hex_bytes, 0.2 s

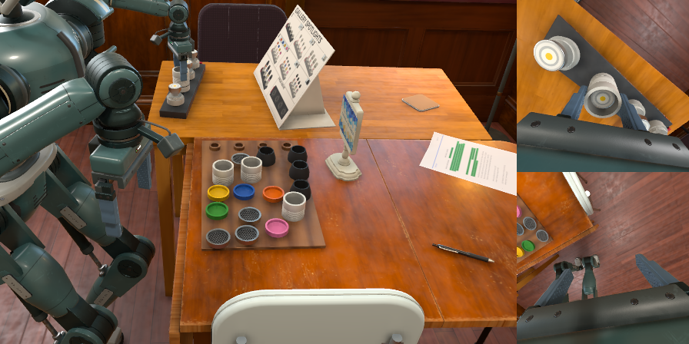R -173 518 628, 1 100 0, -20 0 -98, 110. L -220 750 1600, 0 100 1, -42 -1 91, 54. Base. Camera 838, 3 58 81, 100 -5 0

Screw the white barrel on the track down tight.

8008008008008008000008008008007FF8032DB71A800800800
